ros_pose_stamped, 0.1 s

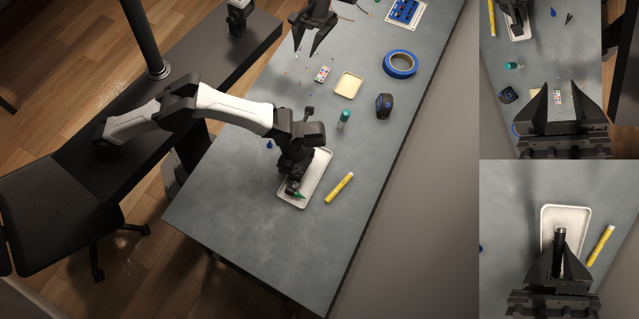R 532 45 825, 34 7 -94, 93 14 34, 19. L 361 235 1009, 12 -26 -96, -99 -10 -10, 45. Camera 659 -382 1743, -29 30 -91, 78 62 -4
right_pose: {position: {x: 0.5322, y: 0.0447, z: 0.8253}, orientation: {x: 0.641, y: 0.747, z: 0.137, w: 0.106}}
right_gripper: {position: 0.0189}
left_pose: {position: {x: 0.3606, y: 0.2351, z: 1.0089}, orientation: {x: 0.730, y: -0.669, z: 0.132, w: 0.054}}
left_gripper: {position: 0.0448}

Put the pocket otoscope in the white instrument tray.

right_pose: {position: {x: 0.5338, y: 0.0459, z: 0.8244}, orientation: {x: 0.641, y: 0.747, z: 0.140, w: 0.107}}
right_gripper: {position: 0.0088}
